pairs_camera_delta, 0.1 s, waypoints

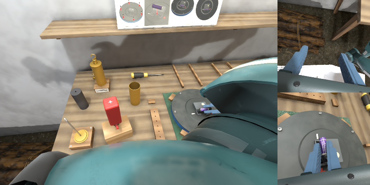R 290 70 525, -72 20 66, -10 -98 18, 13. L -514 299 163, 1 19 98, 100 0 -1, 64. Base. Head -35 50. Camera 521, 0 -65 -76

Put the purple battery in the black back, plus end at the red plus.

R: position x=-2 y=+2 z=+2 rotation rx=-0.2 ry=-0.5 rz=-0.3 grip=-4 | L: position x=+0 y=-1 z=+0 | base forward=+0 left=+0 turn_left=+0.0 | head pan=+0.1 tilt=+0.0
